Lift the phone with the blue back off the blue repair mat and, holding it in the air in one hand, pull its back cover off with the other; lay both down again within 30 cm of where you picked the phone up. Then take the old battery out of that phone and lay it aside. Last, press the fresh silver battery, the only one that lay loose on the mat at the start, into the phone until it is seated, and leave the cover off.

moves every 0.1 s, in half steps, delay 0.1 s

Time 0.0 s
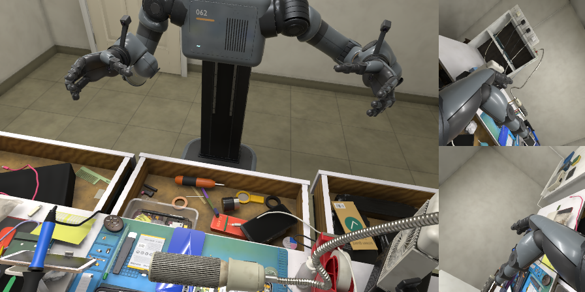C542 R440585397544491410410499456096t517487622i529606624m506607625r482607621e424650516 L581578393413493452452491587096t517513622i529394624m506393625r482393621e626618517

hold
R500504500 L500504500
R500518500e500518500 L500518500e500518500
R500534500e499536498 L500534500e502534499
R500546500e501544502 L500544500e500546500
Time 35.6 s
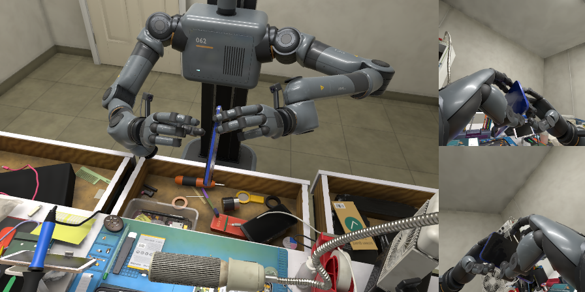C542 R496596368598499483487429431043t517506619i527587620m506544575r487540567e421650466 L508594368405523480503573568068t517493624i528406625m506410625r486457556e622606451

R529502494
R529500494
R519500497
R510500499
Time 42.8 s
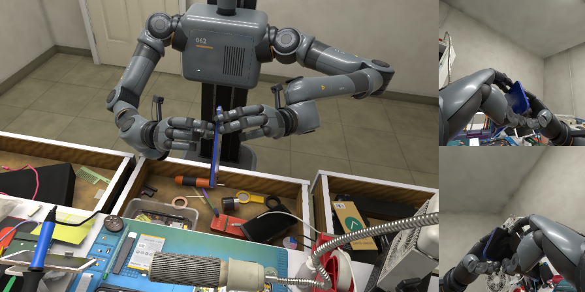C542 R503596366599498485488431429034t515513620i527583620m506545564r486543557e425650463 L509594368405524480504573568069t517494624i528407625m506410624r486457556e622607452

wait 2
Lt503482500i499511501m499507500
Lt501496500i500503500m500502500
L500500503t500501500i500499500m500499500
Lt500501500i500499500m500498500
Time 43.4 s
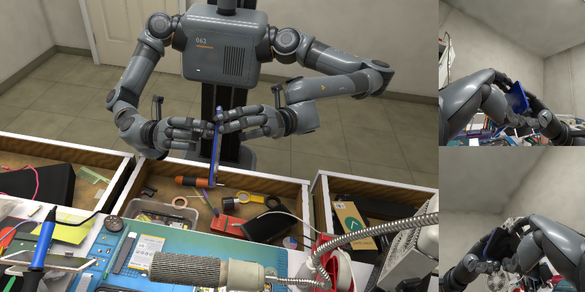C542 R503596366599498485488431429033t515515621i527584620m506545564r486543557e425650463 L509594368405524480504573568070t517495624i528406625m506410624r486457556e622607452

L500500503
L501500502t500501500i500499500m500498500
Lt500503500i500497500m500496500
Rt506526490i497469491m500501499
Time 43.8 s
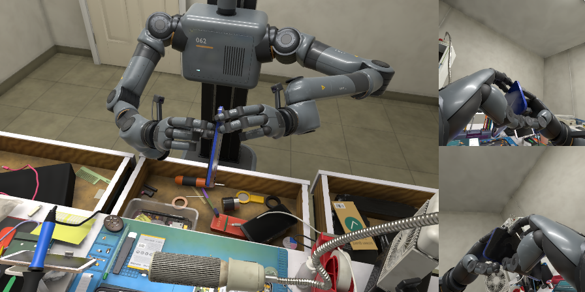C542 R504596366599498484487431429033t515515621i527584620m506545564r486543557e425650463 L509594368405523480503573568074t516496624i528404624m506408624r486457556e622607452

Lt500505500i500496500m500496500r500500501
L502500499t501506500i500499500r500501505
L503500500i500501500
Li500504501r500501505
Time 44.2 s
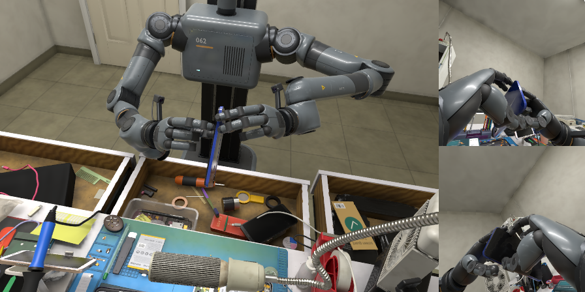C542 R503596366599498484487431429033t516515621i527584620m506545563r486543557e425650463 L509594368405523480503573568084t517502624i528400624m506403624r487458559e622607452

Lt500501500i500502500m500499500r500501505
L500500500r500501505
L503500500r500501504
L509500498498502501500
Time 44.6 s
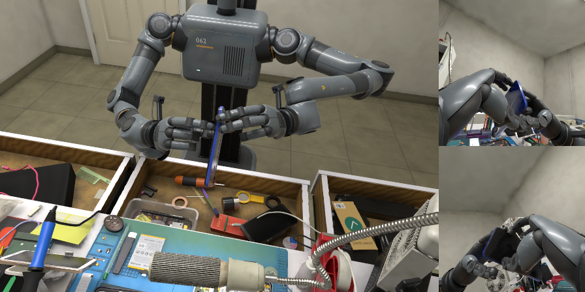C542 R504596366599498484487431429033t516515621i527584620m506546563r486543557e425650463 L509594368405523480503573568085t517504624i528402624m506403624r487459565e622608452

L512498498495508504500
L508502494494514508500
L505506488489518512500e424676491
L506508482487522516500e390672488
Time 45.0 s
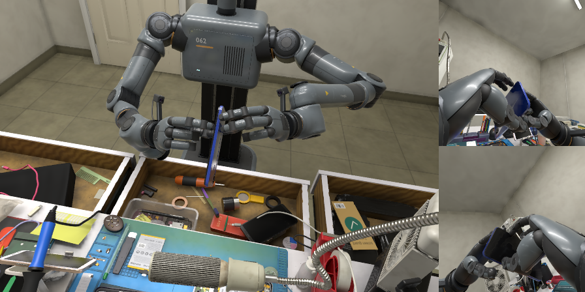C542 R504596366599498484487431429033t516515621i527584620m506546563r486543557e425650463 L511594368403520485506575566085t517504624i528403624m506402624r487460567e619623452

L504510483486526517500
L500508487485526516500
L497506490486526514500
L496504493491520511500
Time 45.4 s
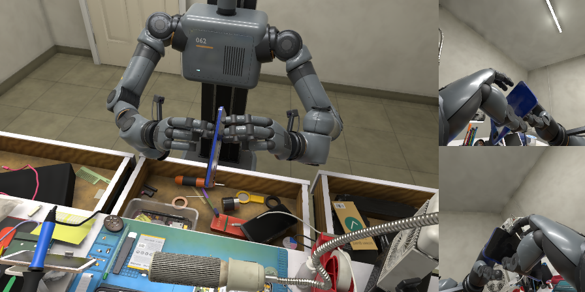C542 R503596366599498484487431429033t516515621i527584620m506546563r486543557e425650463 L512596365400508501508582556085t517504624i528403624m506402624r487460567e596651449

L497504497494514508500
hold
hold
hold
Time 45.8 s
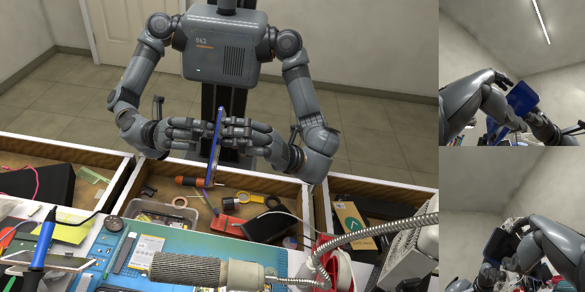C542 R503596366599498484487431429033t516515621i527584620m506546563r486543557e425650463 L511596364401502512508586551085t517504624i528403624m506402624r487460567e587653445

hold
L493500498498504501500i500501500m500501500
L489500496500508503500t500496501i500504501m500503501r500500499
L487498498500506503500t500498500i500501501m500501501r500501500
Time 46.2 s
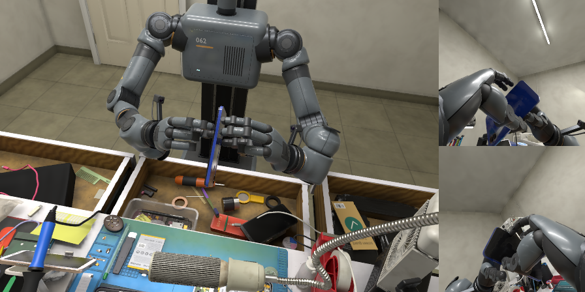C542 R504596366599498484487431429033t516515621i527584620m506546563r486543557e425650463 L510596364401502514509586550084t517504624i528403624m506403624r487460567e585652444

L490500501t500497500i500502500m500502500r500500499
R501498502 L491500502t500494501i500504500m500504500r500500498
L491500502t500489501i500507500m500506499r500500497
Lt500502499i500499500m500498500r500500501
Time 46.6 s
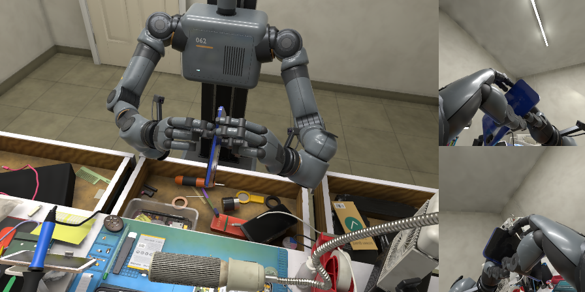C542 R504596366599498484487431429033t516515621i527584620m506546563r486543557e425650463 L508596364401501516509586550077t517499624i528405625m506407625r487460565e584652443

Lt500504499m500496500
Lt500505499
hold
L500498500500502500500t500497500i500503500m500503500
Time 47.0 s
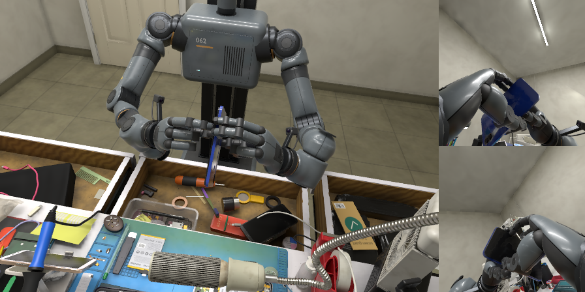C542 R504596366599498484487431429033t516515621i527584620m506546563r486543557e425650463 L508596364401501516509586550082t517503624i528404625m506404624r487460566e584652443

Lt500495500i500505500m500505500
Lt500495500m500505500
Lt500498500i500501500m500501500
Lt500493501i500503501m500501500r500500498
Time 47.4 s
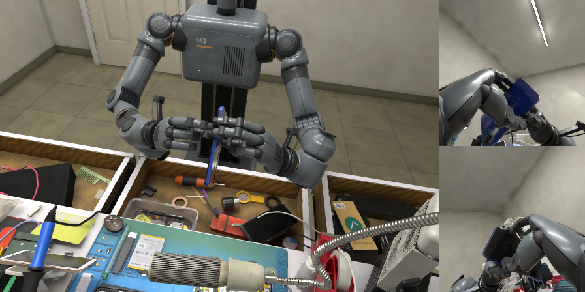C542 R504596366599498484487431429033t516515621i527584620m506546563r486543557e425650463 L508596364401501517509586550076t517500623i528406624m506409624r487460566e583652443

Lt500488501i500506501m500504500r500500497
Lt500487501i499507501
Lt500487501i499509501m500506500r500500497
Lr500500497
Lt500487500
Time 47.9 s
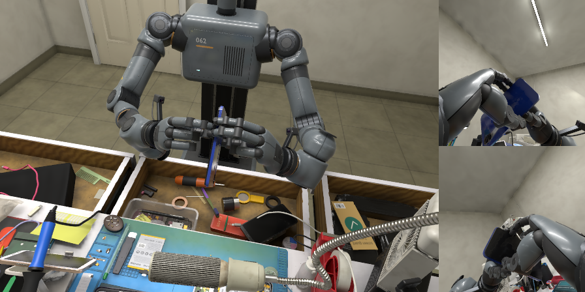C542 R504596366599498484487431429033t516515621i527584620m506546563r486543557e425650463 L508596364401501517509586550074t517498624i528406625m506409625r487460563e583652443

Lr500500497
Lt500483500i499511500m500507499
L500500503503500500500t501471498i499516500m500512498r500499498
L500500503506500498500t502464496i499520500m500516498r500499498
Lt502463496i498520500m500516498
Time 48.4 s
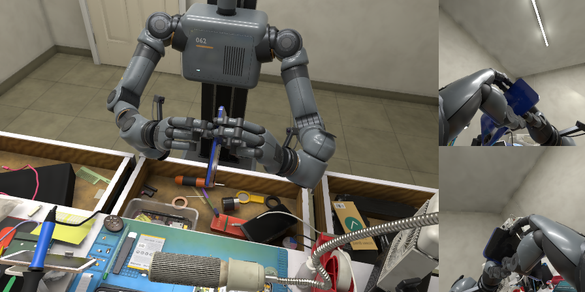C542 R504596366599498484487431429033t516515621i527584620m506546563r486543557e425650463 L508596364401501517509585552072t516497624i528407625m506410624r487459559e584652444

L500500500502500499500t503464496m500517498r500499498
L500500500i498521500
Rt506526489i497468491 L500500500500500500500r500499499
hold
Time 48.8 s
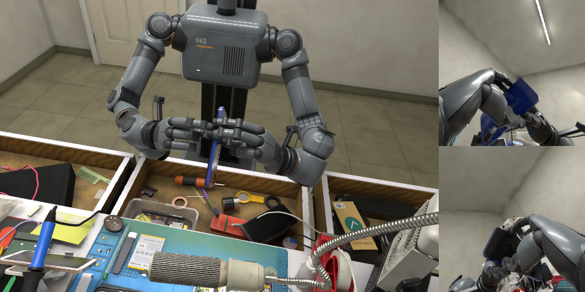C542 R504596366599498484487431429033t516516621i527585621m506546563r486543557e425650463 L508596364401501517510584553072t516497624i528407625m506410624r486458557e585652444

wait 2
L506500500
L510500499
L512500498
L512500498
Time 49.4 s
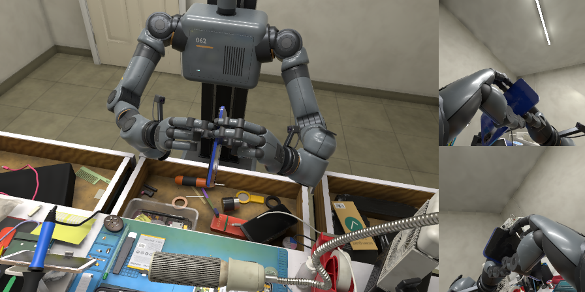C542 R504596366599498484487431429033t516516621i527585621m506546563r486543557e426650463 L508596364401501517510584553072t516497624i528407625m506410624r486458557e585652444

L513500497
L516500497
L517500496t504464496
L513498497
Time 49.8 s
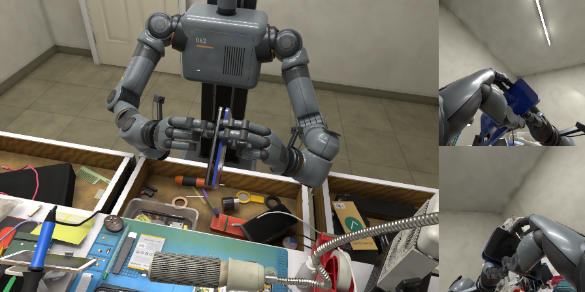C542 R504596366599498484487431429033t517516621i527585621m506546563r486543557e425650463 L511596363401501517510584553071t516497624i528407625m506410624r486458557e586652444

L521498498
L533498496
L536498493
L533498493e516492500
